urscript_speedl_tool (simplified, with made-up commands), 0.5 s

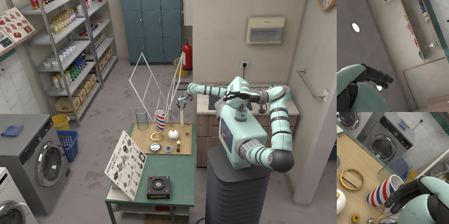R 41 1198 1787, 0 100 -1, -96 0 28, 24, tips 13 21 105, 20 58 105, 5 58 105. L 241 628 923, -71 21 -67, 68 44 -58, 81, tips 13 10 103, 18 -89 104, 3 -90 105. Base. Camera 2340, -3 57 82, 100 6 0

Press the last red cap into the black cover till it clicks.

right: speedl(in_tool([-0.191, -0.023, 0.131, -0.01, 0.01, 0.60]), a=5)
right: rq_move(179)
right: set_thumb([0.000, 0.000, 0.000])
right: set_index([0.000, 0.000, 0.000])
right: set_middle([0.000, 0.000, 0.000])
left: speedl(in_tool([0.000, 0.000, -0.001, 0.00, 0.00, 0.00]), a=5)
left: rq_move(0)
left: set_thumb([0.000, 0.000, 0.000])
left: set_index([0.000, 0.000, 0.000])
left: set_middle([0.000, 0.000, 0.000])
set_base([0.000, 0.000, 0.000])
